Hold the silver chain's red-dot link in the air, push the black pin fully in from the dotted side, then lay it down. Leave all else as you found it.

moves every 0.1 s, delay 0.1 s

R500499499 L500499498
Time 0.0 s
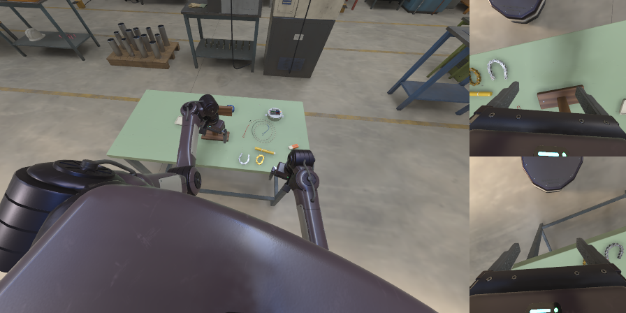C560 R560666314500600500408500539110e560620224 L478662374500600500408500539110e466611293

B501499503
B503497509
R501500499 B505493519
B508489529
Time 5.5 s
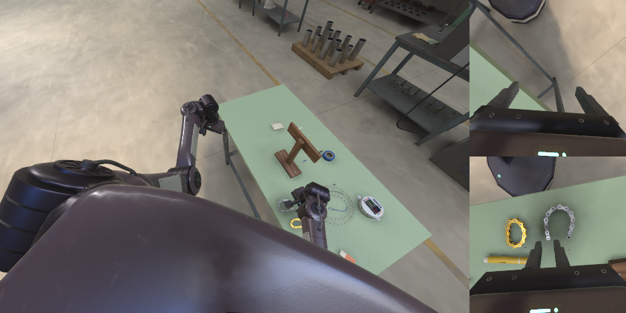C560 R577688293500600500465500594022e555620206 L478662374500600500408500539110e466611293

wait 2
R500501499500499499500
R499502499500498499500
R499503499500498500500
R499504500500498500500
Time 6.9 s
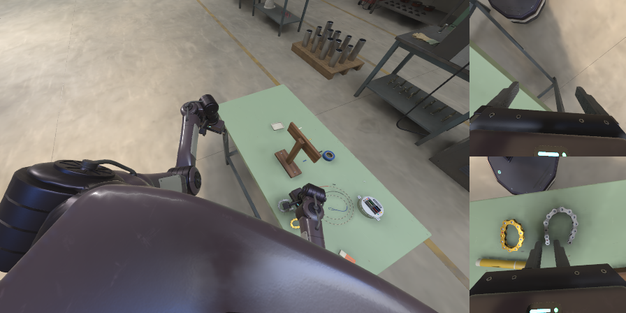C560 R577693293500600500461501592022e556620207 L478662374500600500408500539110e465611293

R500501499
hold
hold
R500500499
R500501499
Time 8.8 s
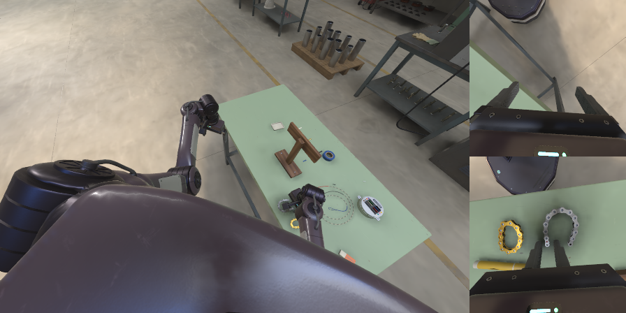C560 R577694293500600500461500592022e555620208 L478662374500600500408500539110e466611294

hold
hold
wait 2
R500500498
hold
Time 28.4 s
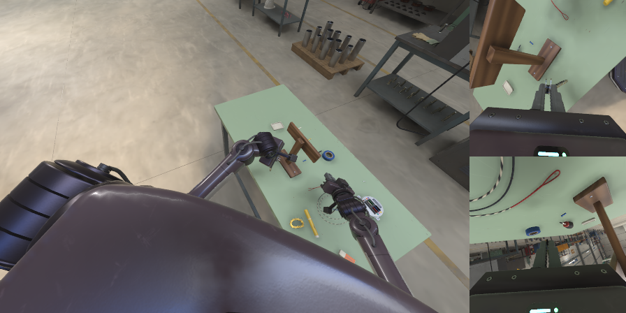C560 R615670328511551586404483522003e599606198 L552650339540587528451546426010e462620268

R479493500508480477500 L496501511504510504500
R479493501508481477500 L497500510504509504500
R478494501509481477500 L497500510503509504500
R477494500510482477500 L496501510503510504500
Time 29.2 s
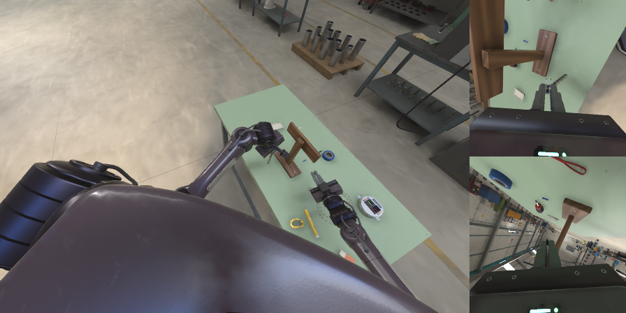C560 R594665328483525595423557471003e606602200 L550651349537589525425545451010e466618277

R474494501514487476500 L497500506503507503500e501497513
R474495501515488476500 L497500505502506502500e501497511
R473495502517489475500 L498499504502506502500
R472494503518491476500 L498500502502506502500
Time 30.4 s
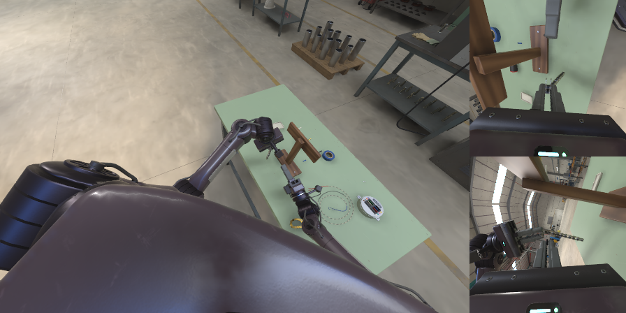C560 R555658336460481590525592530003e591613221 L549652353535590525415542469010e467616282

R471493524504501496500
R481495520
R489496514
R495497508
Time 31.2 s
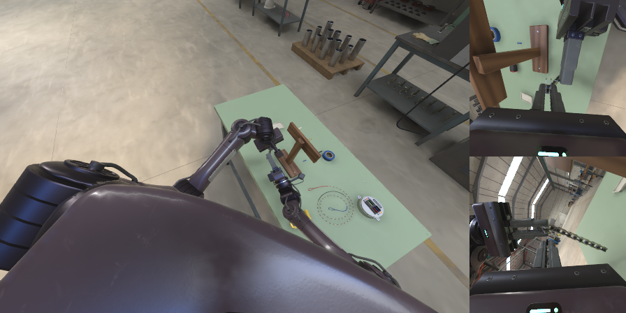C560 R544655347460478589532588536003e585615229 L549652353536590524415542469010e467616282

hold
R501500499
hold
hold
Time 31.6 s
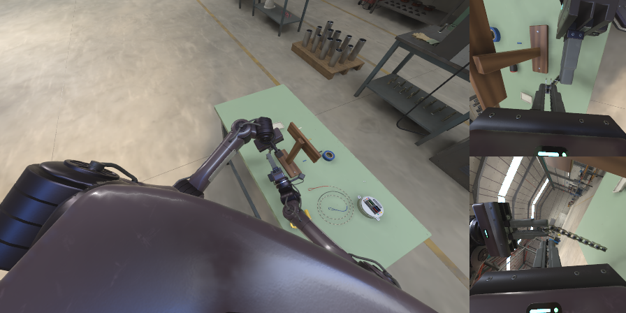C560 R544655347460478589531588536003e585615229 L549652353536590524415542469010e467616282

R500498501
R501497502
R502497502
R503497501
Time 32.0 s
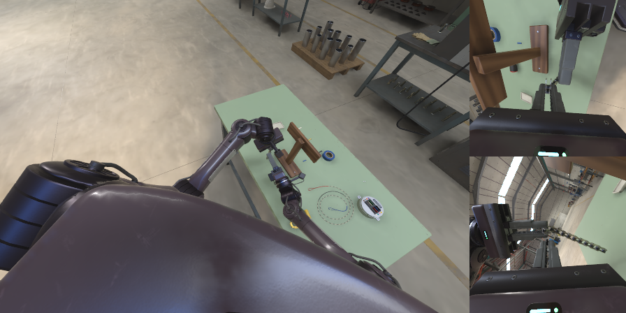C560 R544655348460478589531588536003e585615229 L549652353536590524415542469010e467616282

hold
hold
hold
hold
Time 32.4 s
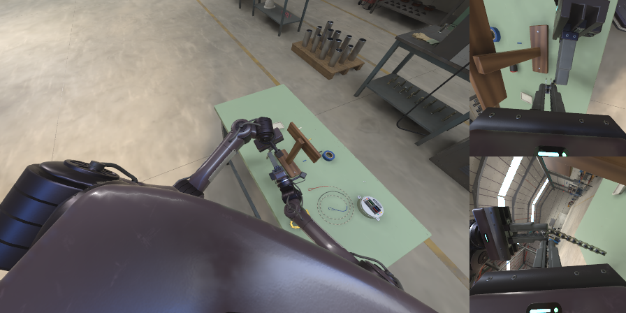C560 R545654348460478589531588535003e586614229 L549652353536590524415542469010e467616282

R500498499
R501498499
hold
R501498500
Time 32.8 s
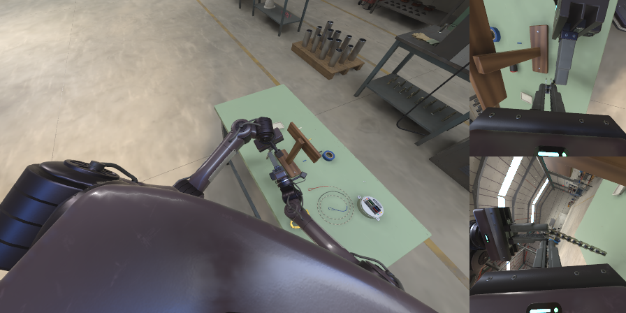C560 R546654348460478589531588535003e586614229 L549652353536590524415542469010e467616282

R502498500
R502498500
R501498500
R502498500
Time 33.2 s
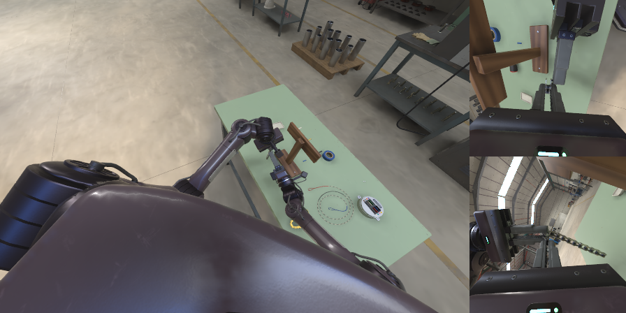C560 R546654349460478589531588536003e587614229 L549652353536590524415542469010e467616282

hold
R502498500
R502498500
hold
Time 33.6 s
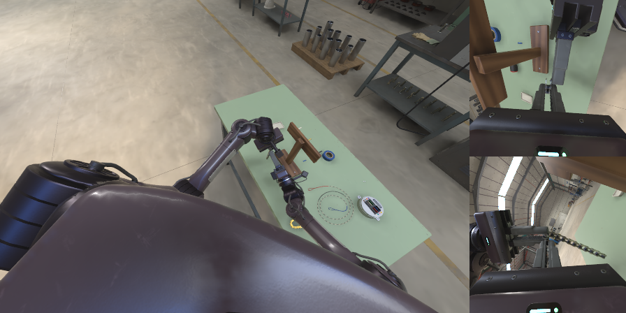C560 R547653349460478589531588536003e587614230 L549652353536590525415542469010e467616282

hold
R500499499
R499499498500501500510
R499499498500501500506
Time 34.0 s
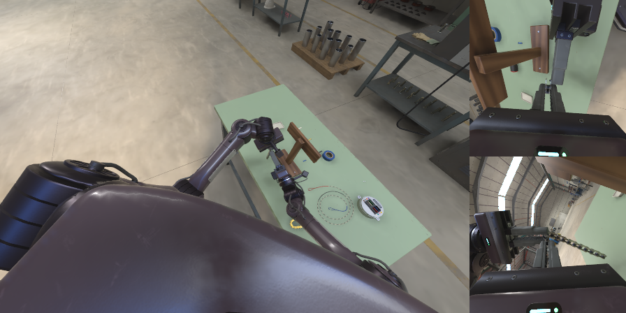C560 R547653349460478589531588536003e587614229 L549652353536590525415542469010e467616282

R499499499
hold
R498500499
R494502497
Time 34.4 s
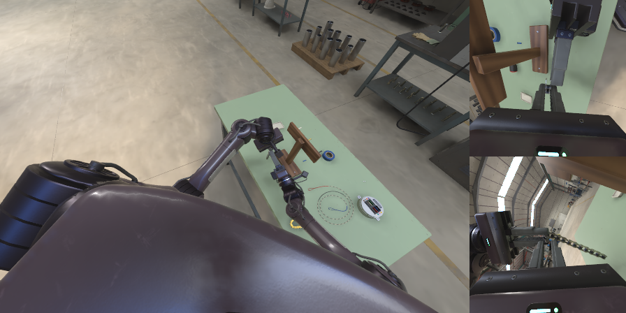C560 R547653349461478589532588535012e587614229 L549652353535590524415542469010e467616282

R490504495
R492503496
R497500497
hold
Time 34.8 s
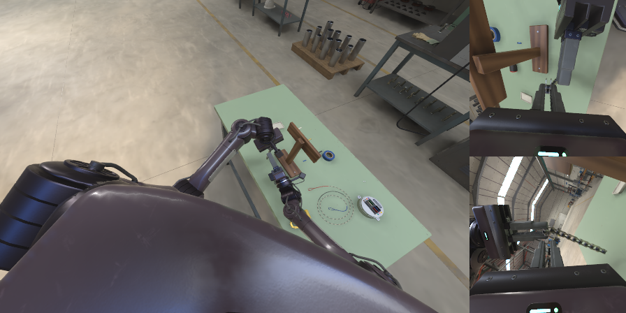C560 R544655348461478589532588535009e585615229 L549652353535590524415542469010e467616282

hold
R499499499500500500491
hold
hold
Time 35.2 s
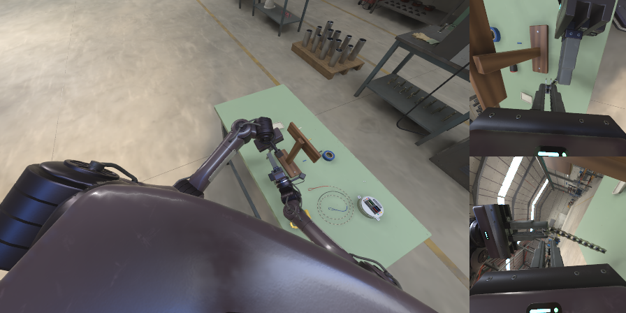C560 R544655348461478589532588535009e585615229 L549652353535590524415542469010e467616282

hold
hold
hold
hold
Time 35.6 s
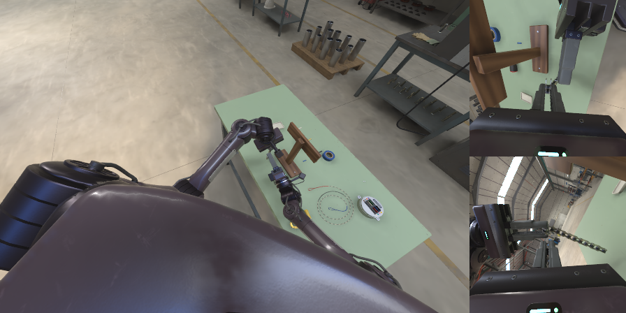C560 R544655347461478589532588535004e585615229 L549652353536590524415542469010e467616282

R501499500
R503498501
R503497501
R503497500
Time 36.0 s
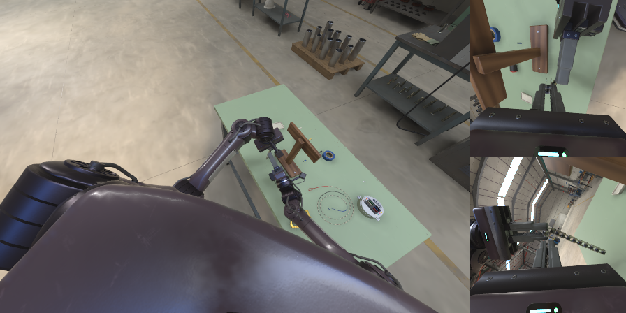C560 R545654348461478589532588535004e586614229 L549652353536590524415542469010e467616282

R503497500
R503497500
R503497500
R503497500
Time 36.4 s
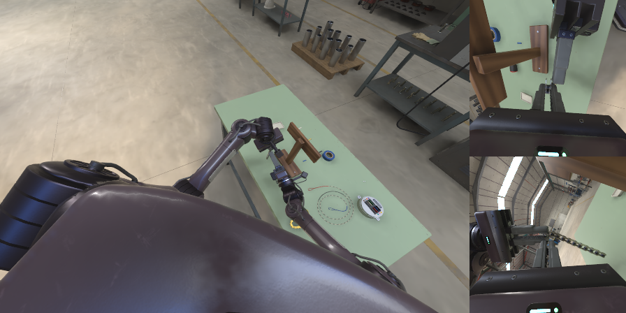C560 R547654348461478589532588535004e587614229 L549652353536590524415542469010e467616282

R503497501
R504497501
R505497501 L498500498
R506496502
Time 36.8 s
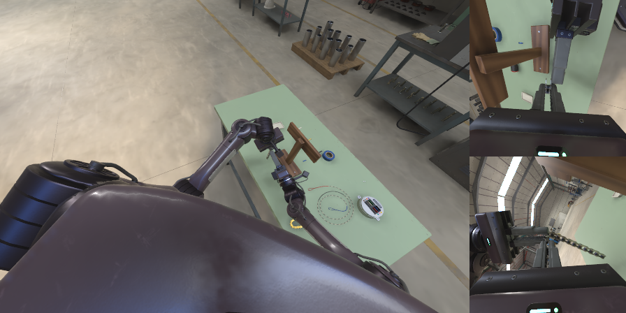C560 R548653349460478589531588535004e588614229 L550651353536590525415543469010e467616282

R507496502
R508496502
hold
hold
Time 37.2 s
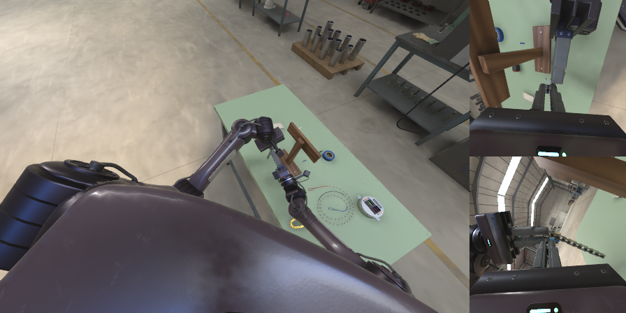C560 R548653349459479589531588535004e589613229 L550651353537589525416544469010e467616282

hold
hold
hold
R502499501
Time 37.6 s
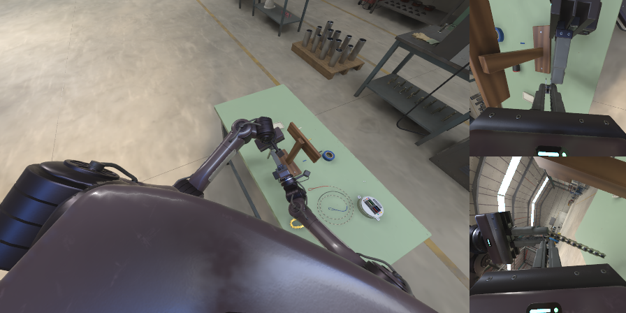C560 R548652349459479589531588535004e589613229 L550651353537589525416544469010e467616282

R497501499
R493503498
R493504496500501499500
R500503490498500494500 L498499500
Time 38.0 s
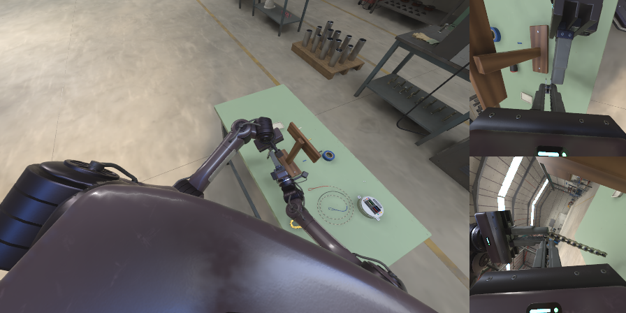C560 R547654348461478589532588535004e587614229 L549652353536590524415542469010e467616282

R511501485494500488500 L498499502
R517502481487499487500 L498499504
R517504478481500488500 L498498506
R514507477476502490500 L496498508499499502500
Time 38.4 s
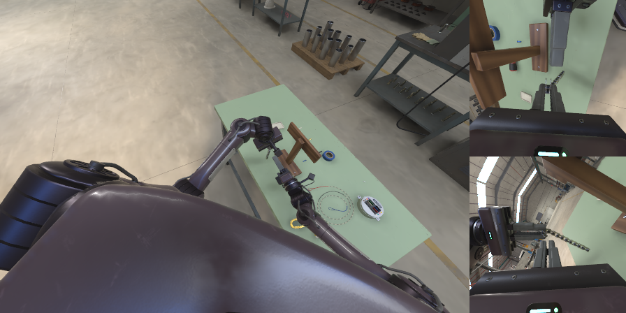C560 R552655342459498591546586523004e599609223 L548652355535590524415542469010e467616282

R511509478473503492500 L494499508498499504500
R510511479473504494500 L493500508497498506500
R510512480473505495500e521478497 L493499507496498507500
R510512480472506496500 L494498507496498507500
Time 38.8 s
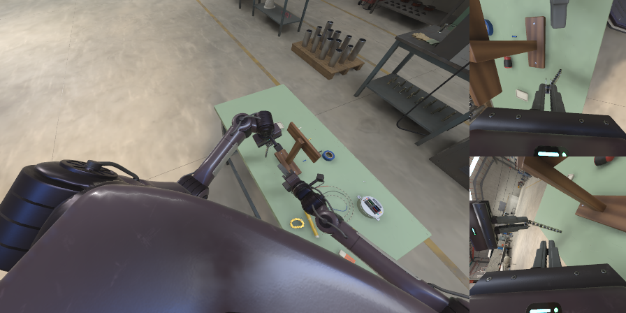C560 R557660332466539586556581486004e613597215 L546652359529593521413535465010e471614285

R510512480472507496500 L494499507496497508500
R509513479472508497500 L493499507495497509500
R508514478472508497500 L492499507495497509500
R508514479472508497500 L492499507496497509500
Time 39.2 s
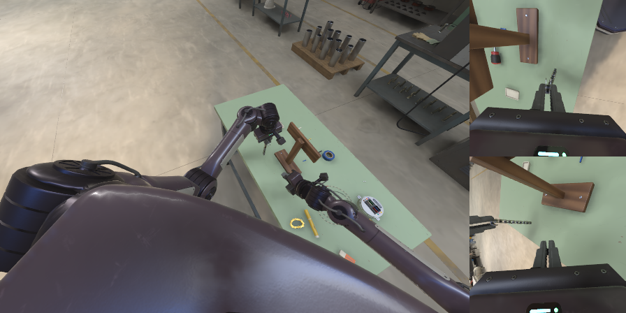C560 R562666323477573565556564448004e619591217 L544652362516598515411521460010e477610289

R508516479472509497500 L492499508495497509500
R507518478472509497500 L492499508495497510500
R507520478472509496500 L492499507495497511500
R507525478472509496500 L492498506495496512500
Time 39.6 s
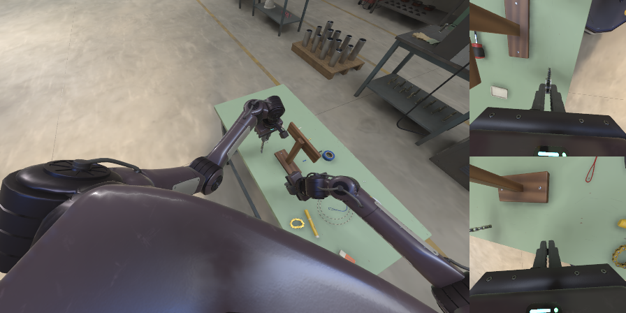C560 R566673313488594532550533420003e616592226 L541652366500600508411503455010e482605296

R505529479474508496500 L492497506494496512500
R502530483481506497500 L493498504495497511500
R500530489489503498500 L494498502497497509500
R499524493 L495498500498498506500
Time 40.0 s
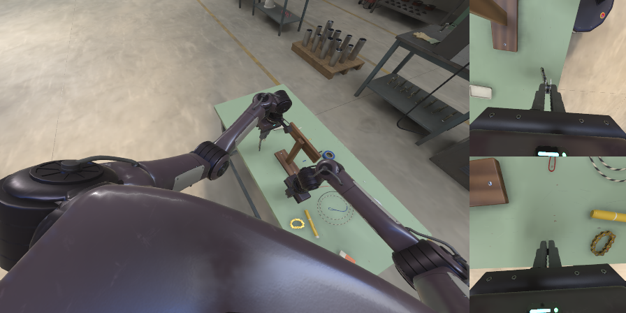C560 R569686305496600500543502410003e607597240 L538652368482598499415484450010e487596303

R498516496 L498497498499499503500
R498508498 L499498497
hold
hold
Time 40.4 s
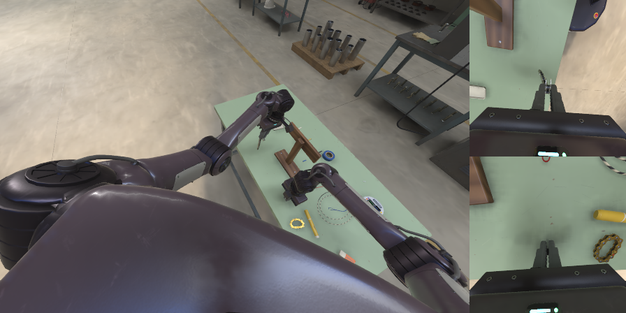C560 R569692305496600499543501410003e604599242 L538652368478598497416480449010e488593306

hold
hold
hold
L498498498
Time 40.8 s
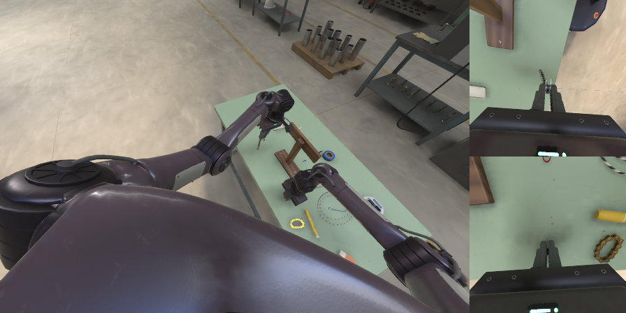C560 R569692304496600499543501410003e604599242 L538652368478598497416480449010e488593306

L498498498
hold
hold
hold
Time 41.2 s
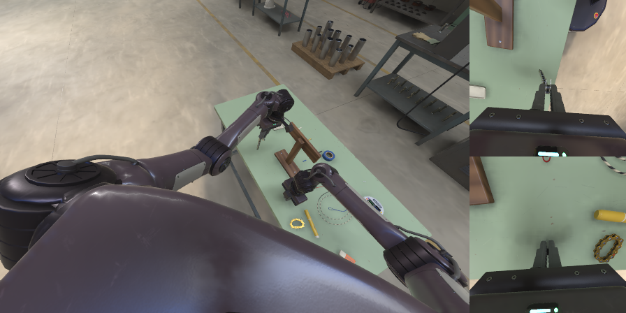C560 R569692305496600499543501410003e604599242 L537651368478598497416480449010e488593306

hold
R499501499
R499502499
R499502499
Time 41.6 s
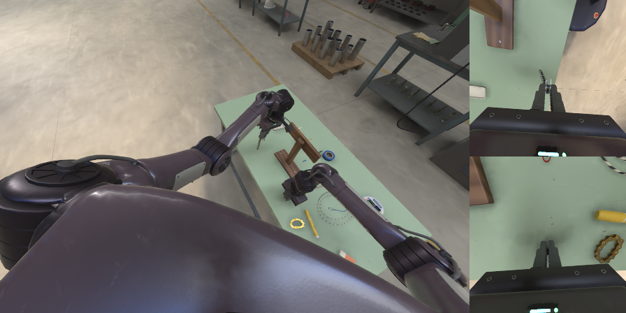C560 R569693305496600499543501410003e604599242 L537651368478598497416480449010e488593306

R499502499500500500510
hold
hold
hold
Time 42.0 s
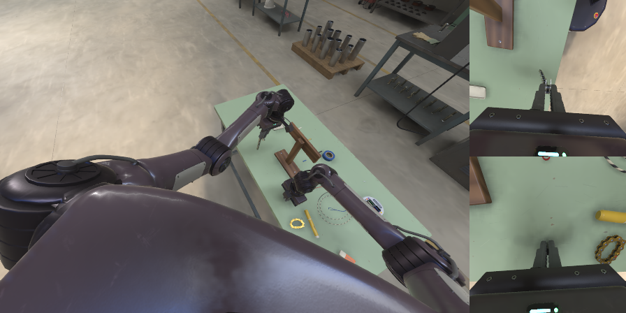C560 R569694304496600499543500409003e604599242 L537651368478598497416480449010e488593306

hold
hold
hold
hold
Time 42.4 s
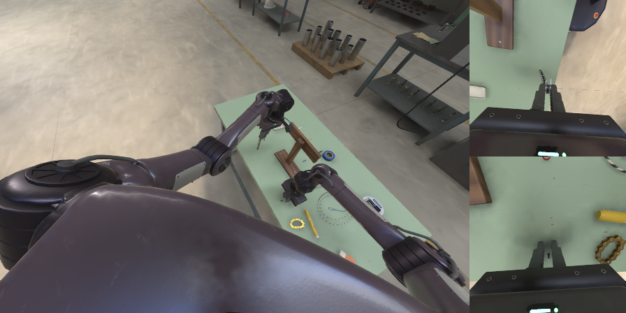C560 R569694304496600499543501410013e604599242 L537651368478598497416480449010e488593306

hold
hold
R499493499500507500503
R499488499499515500500
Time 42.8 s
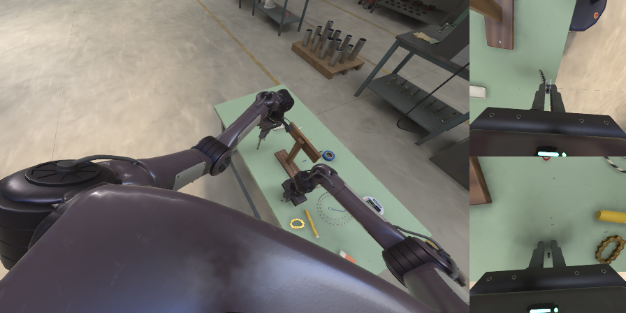C560 R569693305496600499538501408013e604599241 L537651368478598497416480449010e488593306

R498489498499525499500
R497492498499534498500
R498494499499538498500
R497495499499540498500
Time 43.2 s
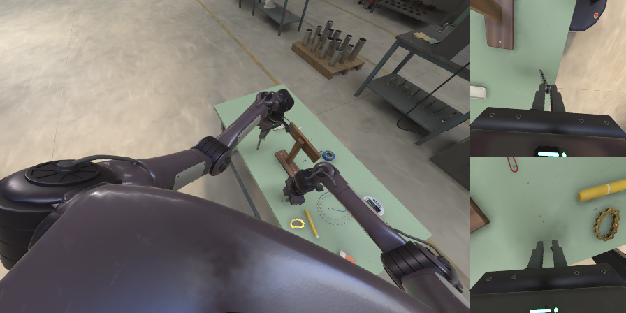C560 R569689304497600499499499400016e603601240 L537651368478598497416480449010e488593306

R497497499499540499500
R497498498500540499500
R498498498500540498500
R498498498500540498500
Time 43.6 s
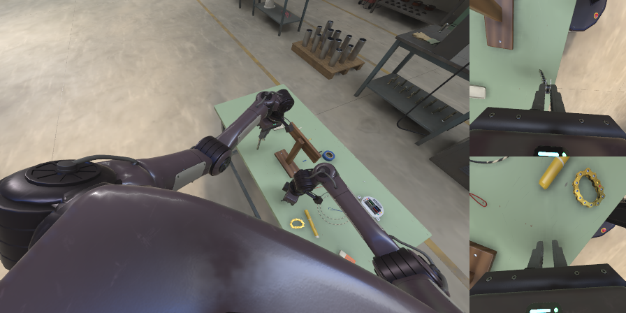C560 R568688304498600500441499419016e600605237 L537651368478598497416480449010e488593306

R498499499500541499500
R497500499500541499500
R497500499500540499500
R498500499501540499500
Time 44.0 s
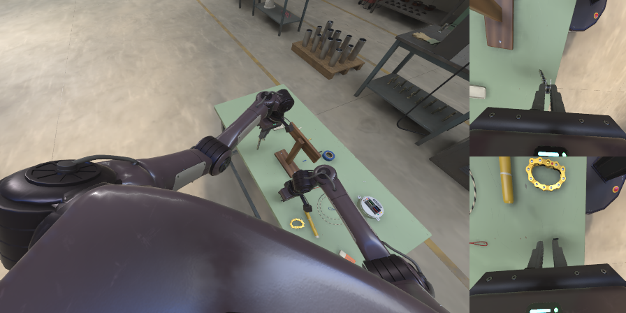C560 R567688304500600500403500477016e593610233 L538651368478598497416480449010e488593306

R498500498501540499500
R497501498501540499500
R498501499501540499500
R498501499502540499500
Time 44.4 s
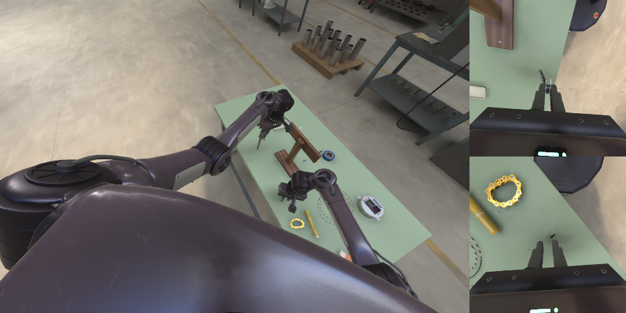C560 R567689304502600501407501538016e587614229 L538651368478598497416480449010e488593306

R498502499502540499500
R498503498502539499500
R498503498502534499500
R498502499501528499500
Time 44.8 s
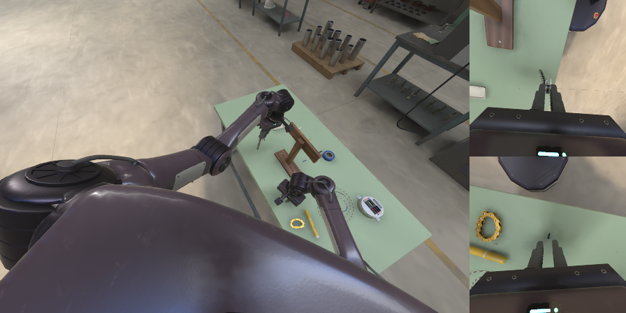C560 R566690303503600502439501579016e581617224 L538651368478598497416480449010e489593306

R499502499501520500500
R499503499501512500500
hold
R499500499500501499500
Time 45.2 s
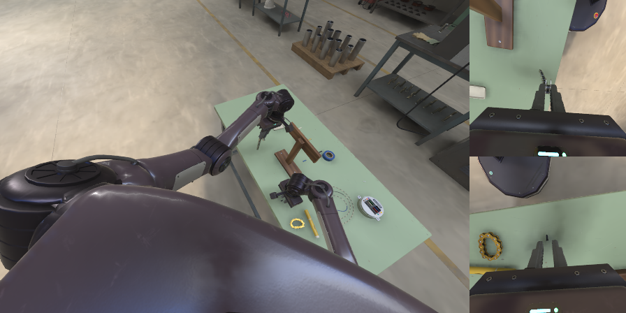C560 R566691303504600501463500593016e577618221 L538651368478598497416480449010e489593306

hold
R499499500501500500500
hold
hold
